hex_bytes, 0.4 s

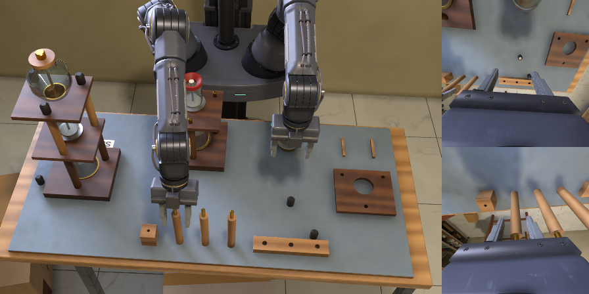R -118 1150 628, -3 94 -34, 100 0 -7, 47. L 172 1043 766, 0 100 0, 100 0 -7, 73. Base. Camera 1280, 0 80 60, 100 0 0

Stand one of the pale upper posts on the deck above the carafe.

7FF804801800800800EE9800800800800800800560800800800
